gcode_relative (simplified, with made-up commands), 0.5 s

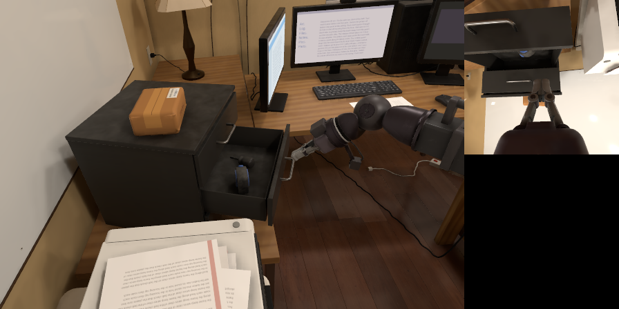R 535 -466 311, 71 -24 -66, 32 95 0, 0. Camera 690 134 773, 0 -80 -59, -100 5 -7

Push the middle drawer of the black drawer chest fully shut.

G91 G1 X0.0 Y-0.2 Z-50.0
